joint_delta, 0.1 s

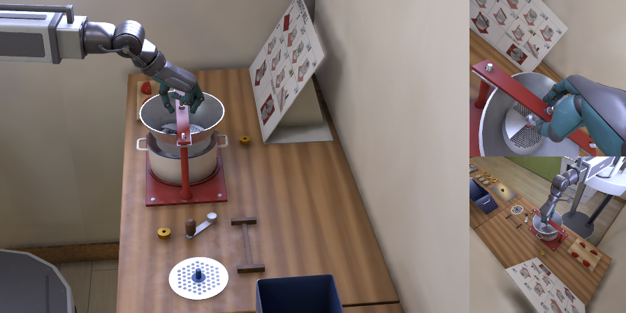R joints 14 89 35 6 -51 -10, 662 -127 181, 1 -1 -100, 99 -12 1, 37, tips 15 21 122, 24 73 123, 7 73 123, -8 29 66, -17 31 57. Torso joints 693. Base. Camera 461 -1678 1142, 17 80 -58, 98 -21 0

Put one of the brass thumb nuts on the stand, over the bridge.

R500502499500498501503t500498500i500501500m500501500r499501508l500500506 B500500500
